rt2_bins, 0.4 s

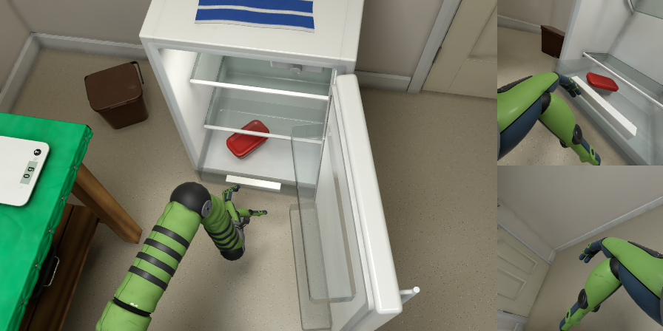R 667 -156 618, 70 54 -47, 57 -82 -7, 118, tips 15 -28 141, 23 110 144, 6 110 144. L 608 535 183, 77 18 -61, 23 -97 0, 118, tips 15 27 141, 22 -109 144, 6 -110 144. Camera 353 -36 1776, 19 39 -90, 83 -55 -7

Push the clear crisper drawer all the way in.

0 128 128 128 128 128 128 0 128 128 128 128 128 128 128 128 128 169 170 128 128 128 128 0 128 128 128 128 127 128 128 128 128
